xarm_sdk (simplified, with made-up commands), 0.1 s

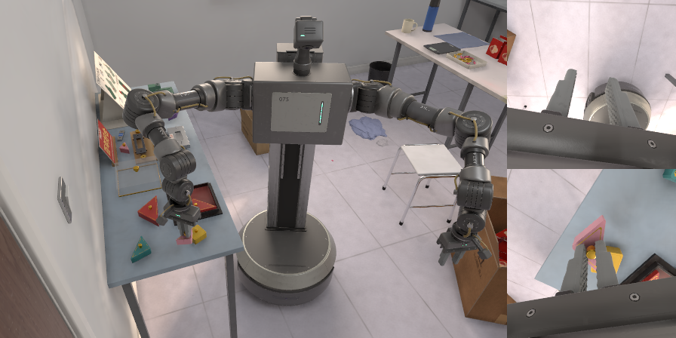R 513 -390 115, 0 0 -100, -34 -94 0, 12. L 573 480 86, 0 0 -100, 18 -98 0, 37. Base. Camera 1367 -129 1096, -77 -3 -63, -4 100 0
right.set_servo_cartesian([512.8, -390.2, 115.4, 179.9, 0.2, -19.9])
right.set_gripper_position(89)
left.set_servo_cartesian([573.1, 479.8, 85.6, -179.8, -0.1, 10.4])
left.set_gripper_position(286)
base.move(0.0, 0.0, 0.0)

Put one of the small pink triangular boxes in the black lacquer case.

right.set_servo_cartesian([510.7, -390.1, 116.9, 180.0, 0.0, -19.9])
right.set_gripper_position(0)
left.set_servo_cartesian([571.1, 479.9, 87.2, -179.8, -0.3, 10.4])
base.move(3.1, 0.0, 0.0)
